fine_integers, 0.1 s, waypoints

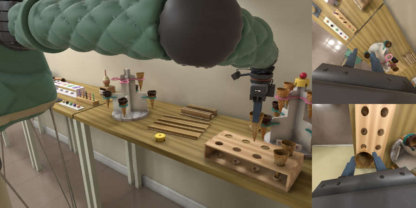R 631 -664 225, 0 0 -100, 94 34 1, 49. L 672 412 424, -1 0 -100, 64 -77 -1, 39. Base. Camera -132 -1004 555, 63 71 -33, 74 -67 -4
63149,-66440,22455,18103,25660,94,4867,67171,41235,42399,-29505,-10610,55,3861,0,0,0

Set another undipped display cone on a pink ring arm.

63150,-58823,25531,18009,25662,-38,4477,67169,41271,42276,-29520,-10625,127,3861,-1,-1,0
